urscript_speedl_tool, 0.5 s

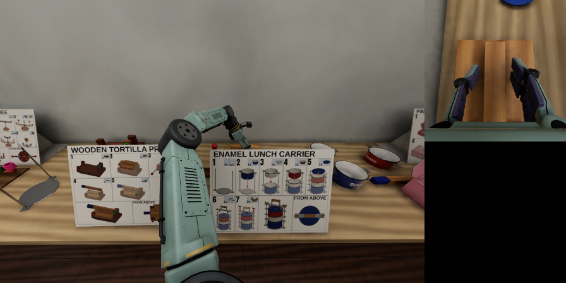R 204 492 638, 58 82 -1, -1 0 -100, 57. Base. Camera 563, 0 58 81, 100 0 0

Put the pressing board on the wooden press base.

speedl(in_tool([-0.009, 0.000, 0.029, 0.00, 0.00, 0.00]), a=5)
rq_move(134)
set_base([0.000, 0.000, 0.000])
